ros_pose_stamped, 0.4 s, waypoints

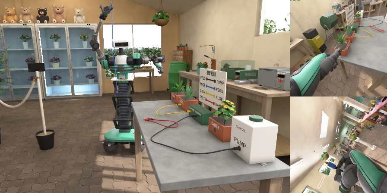R 481 9 1792, 29 92 27, 95 -30 1, 0, tips 17 36 107, 19 52 108, 7 45 62, -11 44 56, -22 42 50. L 437 456 1097, 31 -21 -93, -57 -82 0, 0, tips 65 -96 80, 22 -56 84, 5 -57 88, -12 -53 84, -29 -50 73. Base. Camera 2640 441 1324, -98 -5 -21, -5 100 -2
right_pose: {position: {x: 0.4809, y: 0.0092, z: 1.7916}, orientation: {x: -0.484, y: -0.360, z: -0.646, w: 0.468}}
right_gripper: {position: 0.0000}
right_thumb: {thumb_x: 0.0173, thumb_y: 0.0364, thumb_z: 0.1074}
right_index: {index_x: 0.0191, index_y: 0.0515, index_z: 0.1084}
right_middle: {middle_x: 0.0068, middle_y: 0.0453, middle_z: 0.0622}
right_ring: {ring_x: -0.0106, ring_y: 0.0435, ring_z: 0.0556}
right_little: {little_x: -0.0220, little_y: 0.0421, little_z: 0.0503}
left_pose: {position: {x: 0.4372, y: 0.4563, z: 1.0974}, orientation: {x: 0.938, y: -0.291, z: 0.182, w: 0.058}}
left_gripper: {position: 0.0000}
left_thumb: {thumb_x: 0.0645, thumb_y: -0.0961, thumb_z: 0.0798}
left_index: {index_x: 0.0224, index_y: -0.0562, index_z: 0.0840}
left_middle: {middle_x: 0.0050, middle_y: -0.0571, middle_z: 0.0885}
left_ring: {ring_x: -0.0120, ring_y: -0.0532, ring_z: 0.0836}
left_little: {little_x: -0.0293, little_y: -0.0497, little_z: 0.0725}
base: {forward: 0.0000, left: 0.0000, turn_left: 0.000}

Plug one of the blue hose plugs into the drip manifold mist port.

right_pose: {position: {x: 0.4809, y: 0.0079, z: 1.7917}, orientation: {x: -0.484, y: -0.359, z: -0.646, w: 0.468}}
right_gripper: {position: 0.0005}
right_thumb: {thumb_x: 0.0205, thumb_y: 0.0604, thumb_z: 0.0901}
right_index: {index_x: 0.0241, index_y: 0.0303, index_z: 0.0908}
right_middle: {middle_x: 0.0068, middle_y: 0.0449, middle_z: 0.0626}
right_ring: {ring_x: -0.0108, ring_y: 0.0437, ring_z: 0.0554}
right_little: {little_x: -0.0214, little_y: 0.0416, little_z: 0.0507}
left_pose: {position: {x: 0.4371, y: 0.4557, z: 1.0977}, orientation: {x: 0.938, y: -0.291, z: 0.182, w: 0.058}}
left_thumb: {thumb_x: 0.0646, thumb_y: -0.0961, thumb_z: 0.0798}
left_index: {index_x: 0.0223, index_y: -0.0567, index_z: 0.0841}
left_middle: {middle_x: 0.0050, middle_y: -0.0567, middle_z: 0.0881}
left_ring: {ring_x: -0.0119, ring_y: -0.0532, ring_z: 0.0836}
left_little: {little_x: -0.0295, little_y: -0.0489, little_z: 0.0723}
base: {forward: 0.0126, left: -0.0187, turn_left: 0.036}
